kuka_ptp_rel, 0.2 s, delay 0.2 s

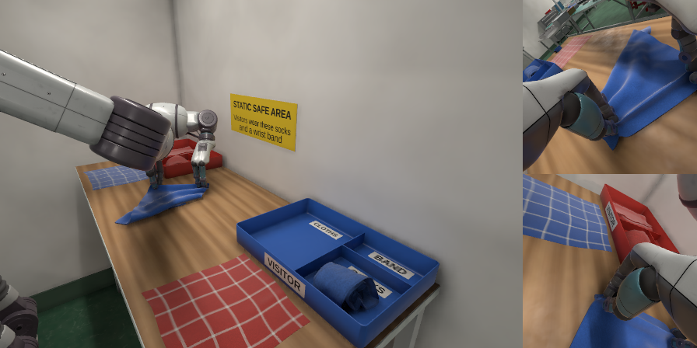R joints 66 23 -93 97 46 -44 25, 555 160 31, -1 0 -100, 50 86 0, 0, tips 19 45 153, 26 65 153, 6 64 154. L joints 58 15 -49 52 81 -93 -99, 709 60 30, -1 0 -100, 56 83 0, 0, tips 22 -48 155, 31 -65 156, 7 -64 154. Torso joints 570. Base. Camera 282 -935 477, 55 75 -36, 81 -59 1

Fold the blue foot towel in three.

R: PTP_REL {A1 1.15, A2 1.78, A3 0.84, A4 3.14, A5 0.41, A6 -1.17, A7 -0.06}
L: PTP_REL {A1 -0.06, A2 0.97, A3 0.99, A4 3.72, A5 0.11, A6 -0.19, A7 3.94}
L: GRIP(0.2)
